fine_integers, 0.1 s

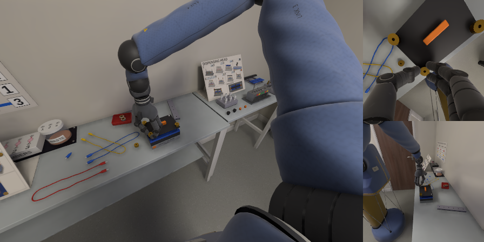R 609 -72 120, 0 0 -100, -63 -77 0, 13, tips 0 -18 176, 15 15 178, -15 18 178. Base. Camera 134 -38 593, 69 -29 -66, -39 -92 0
60898,-7162,11976,-29569,10541,13,1273,0,-1847,17619,1517,1505,17756,-1517,1848,17812,0,0,0

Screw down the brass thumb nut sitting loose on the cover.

60830,-7215,11944,-26868,16221,31,17,0,-930,17275,1517,847,17525,-1517,1026,17539,-3,12,1
